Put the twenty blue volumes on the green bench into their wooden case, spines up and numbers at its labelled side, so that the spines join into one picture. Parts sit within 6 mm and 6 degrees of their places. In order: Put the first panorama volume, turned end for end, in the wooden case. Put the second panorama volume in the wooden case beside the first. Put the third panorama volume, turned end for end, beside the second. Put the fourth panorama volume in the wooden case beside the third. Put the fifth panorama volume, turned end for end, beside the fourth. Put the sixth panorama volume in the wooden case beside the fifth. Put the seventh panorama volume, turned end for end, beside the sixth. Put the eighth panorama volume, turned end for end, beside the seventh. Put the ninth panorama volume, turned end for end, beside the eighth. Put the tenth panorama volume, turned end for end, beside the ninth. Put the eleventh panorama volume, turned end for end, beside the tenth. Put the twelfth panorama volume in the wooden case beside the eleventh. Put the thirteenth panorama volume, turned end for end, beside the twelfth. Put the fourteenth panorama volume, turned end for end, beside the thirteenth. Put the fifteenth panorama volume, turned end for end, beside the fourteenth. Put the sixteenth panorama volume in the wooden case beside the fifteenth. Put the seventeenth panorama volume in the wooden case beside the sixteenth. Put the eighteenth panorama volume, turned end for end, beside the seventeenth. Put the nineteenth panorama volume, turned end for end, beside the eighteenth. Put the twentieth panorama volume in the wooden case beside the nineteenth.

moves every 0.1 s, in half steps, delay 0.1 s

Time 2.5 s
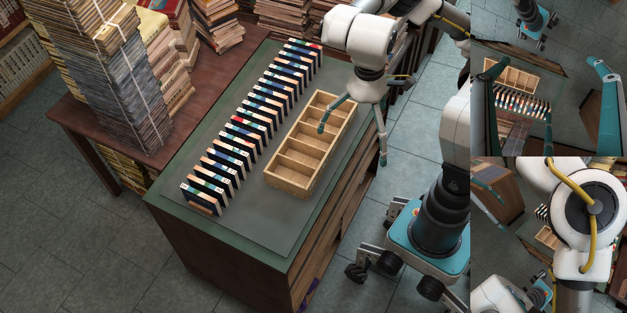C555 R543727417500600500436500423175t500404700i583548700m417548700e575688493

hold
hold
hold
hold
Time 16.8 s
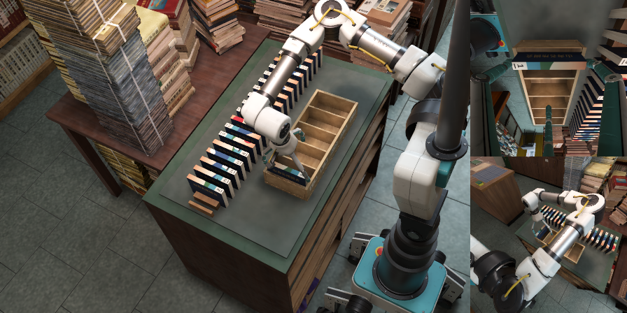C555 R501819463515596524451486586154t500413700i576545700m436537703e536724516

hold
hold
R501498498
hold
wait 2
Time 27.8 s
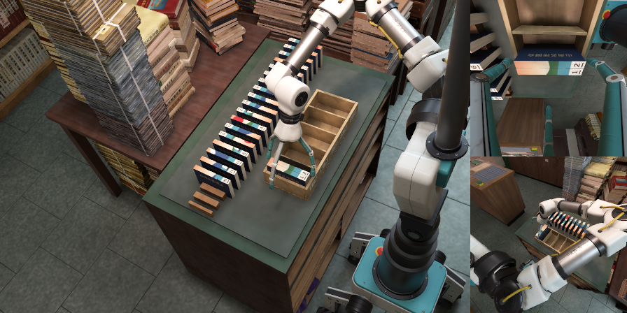C555 R492815451483594470551482416174t500404699i584551698m425544701e562714533

R512468567t500485492i514507491m481511490
R517484603501500498500t500491494i508504494m488507492
R522494630i503501498
R524498644i499499502e603536546
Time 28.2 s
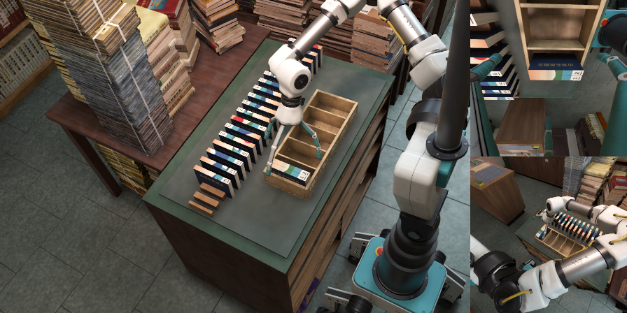C555 R495811467483594470551482416175t500391691i597556689m406555692e576717540

R526500648503502500500e602532537
R525498649i499499501m499500500e594532529
R525498649504500498500e589530525
R523498651
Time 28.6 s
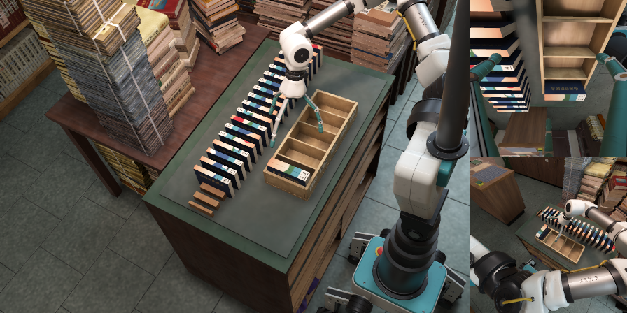C555 R500811494483594471550483415175t500390691i595555691m405555691e593722546

R525498649504500498500
R526498648
R525498649
R525498649e533518503
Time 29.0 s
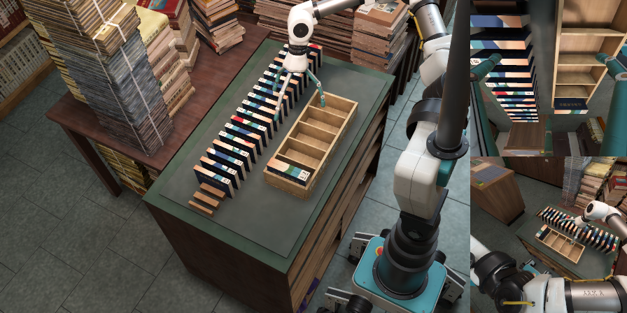C555 R504811522484594472550483415175t500390691i595555691m405555691e604728548

R525498649504500498500
R525498649
R525496649
R526498651503502500500e492530504
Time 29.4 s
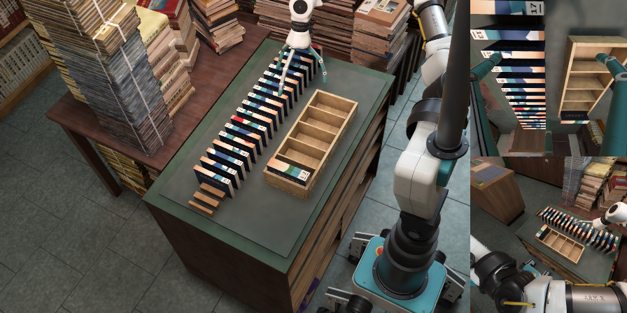C555 R509811549485595472550483415175t500390691i595555691m405555691e607730548

R526498651504502501500e479524504
R526498651
R523496648506500499500
R521500634
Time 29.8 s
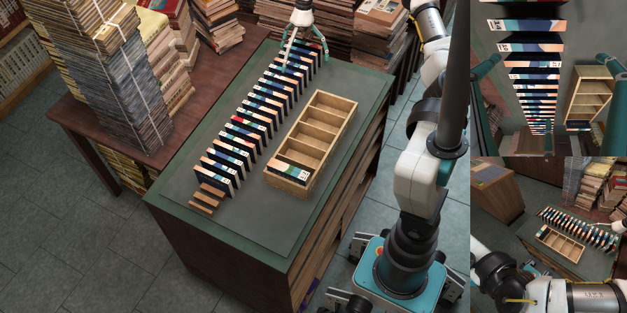C555 R514811577484595473550484415175t500390691i595555691m405555691e602734549

R519506617
R514514584
R512520554
R506522525
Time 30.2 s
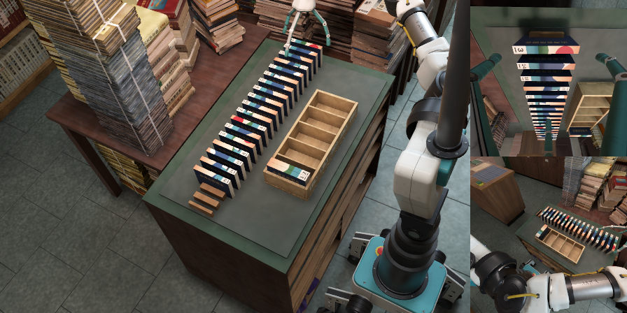C555 R516813593485595474550485415175t500390691i595555691m405555691e593737548

R503516510
R501508498
hold
hold
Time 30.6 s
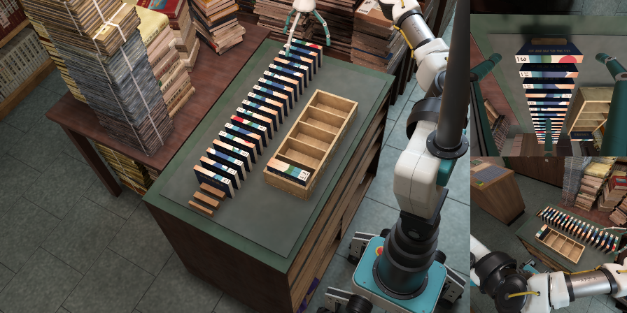C555 R517816596485595475550485415175t500390691i595555691m405555691e590739548

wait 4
R502496494
hold
hold
hold
R502506497t500504503i495497504m505497504
R502516497t500510506i490494507m510494507
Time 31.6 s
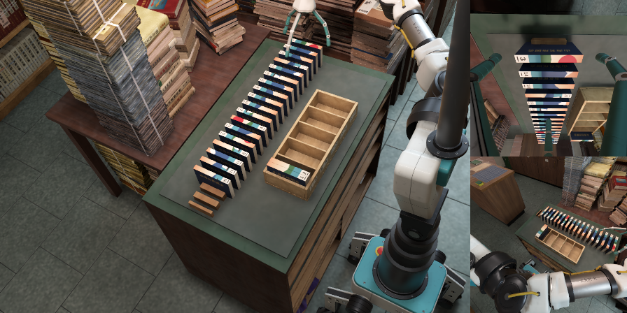C555 R517816596485596475550485414175t500391691i595555691m405555691e590739548

R504526495t500510507i489494507m511494507
R504528495t500510506i489494505m511494505
R504518495t500510503i490495502m510495502
Rt500512501i491495501m509495501
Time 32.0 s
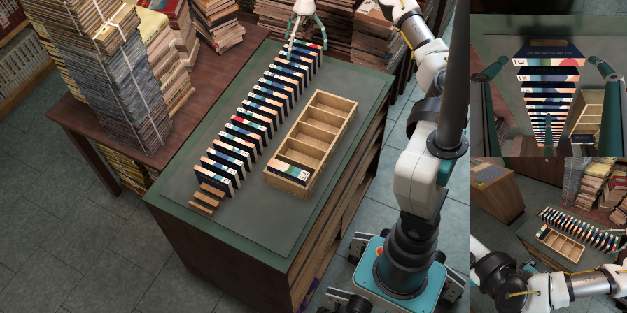C555 R517821596485596475550485414175t500402698i584548699m416548699e590741548

Rt500512500i490494500m510494500
Rt500500501i498498501m501499501
Rt500502502i492493503m505497502
R501494496t500506503i489491504m507496503
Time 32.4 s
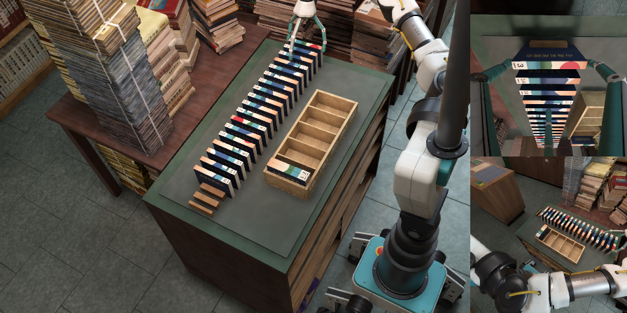C555 R517822596485596475550485414163t500410700i576545699m426543700e590742548

R501488496i490493503
R501476496t500510502i491492502m506497501
R501446496i492490502m503498500
R502418494
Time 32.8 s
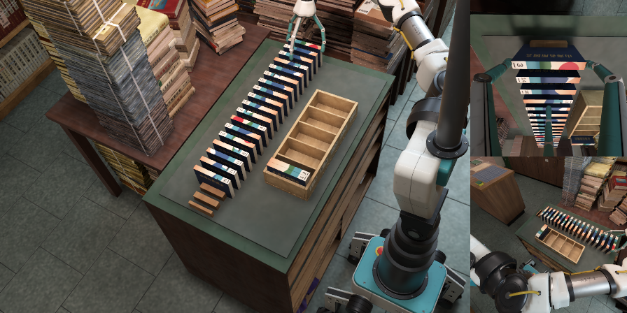C555 R517820596485595475550485415153t500412700i573546700m435538703e591741548

R503388490501496498500t500507502i492488503
R502374481501492498500
R501376458500478500500
R503394430500462500500e508448496
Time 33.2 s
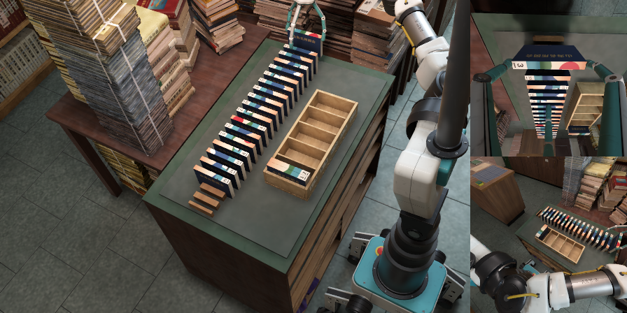C555 R517801595486596475552486416153t500412700i574545700m436537703e591732548

R504426395500440500500
R505452368501422498500
R507476352500410497500
R507488349498406499500
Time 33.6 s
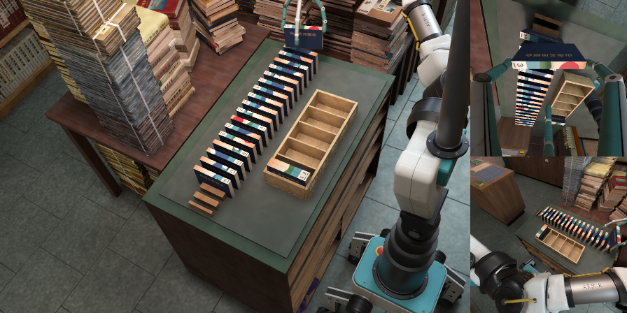C555 R518789576496596472580486441153t500411700i575545700m436537703e597724547

R507496349498404499500e500488497
R504496352498404499500e491486496
R502496356498404499500e479486494
R501496360498404499500e470486493
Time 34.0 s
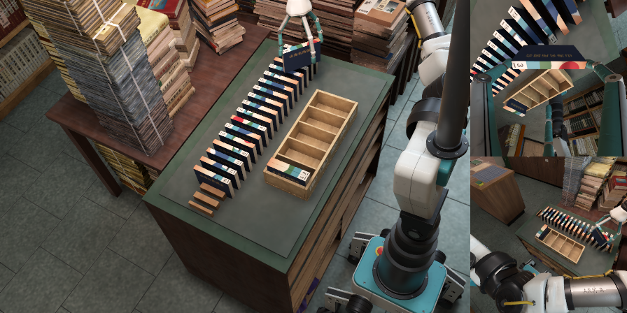C555 R520789550514596474599485496153t500411700i575545700m436537703e597721546

R498496363498404499500e464484491
R496496366498404499500e452480487
R492496368498404499500e445478483
R489496369498406499500
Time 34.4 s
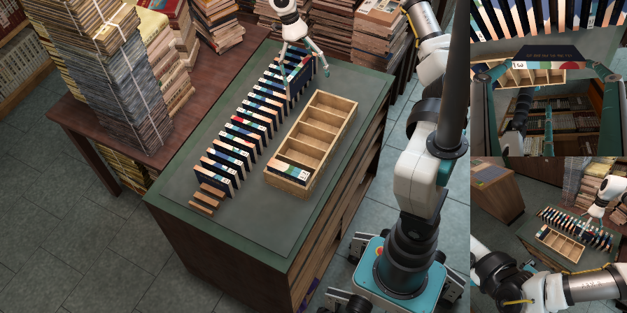C555 R520789527526595486584484553153t500411700i575545700m436537703e588717544

R485496371498406499500
R482498371498406499500
R480498371498404499500e419478464
R475496371499404502500
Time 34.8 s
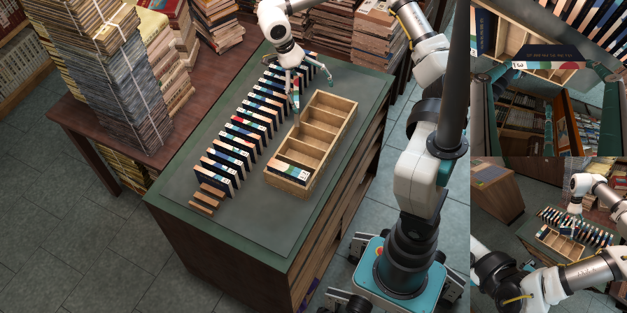C555 R517789506531595503540484590153t500411700i575545700m436537703e574714538

R471496370499404502500i491488502
R468496370499406502500
R468498380500414500500e415484440
R470500394500426500500e427488444
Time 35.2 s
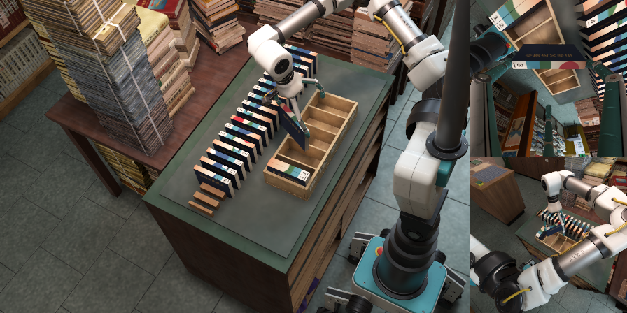C555 R511789484524595520482484597153t500411700i574544700m436537703e557709528

R479506421498446499500e447494457
R487512448497466500500
R495512474497484500500
R498510489499494502500
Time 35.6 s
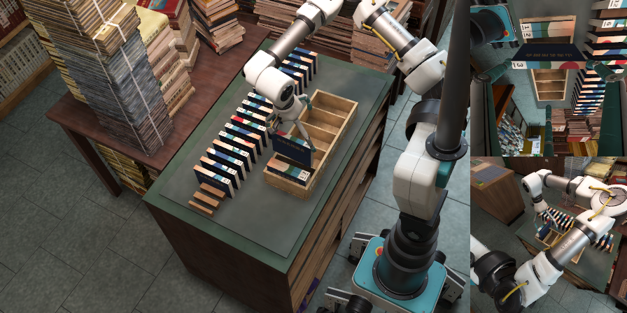C555 R507790472517595526452485587153t500411700i575544700m436537703e549709522

hold
hold
hold
hold
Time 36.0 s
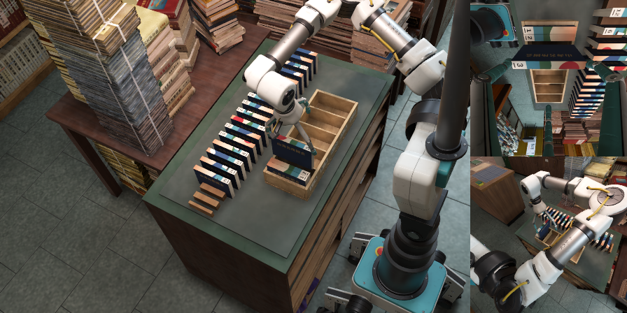C555 R506792471516595526451485586153t500411700i575544700m436537703e548709522

hold
R500498497
R498498499
hold
hold
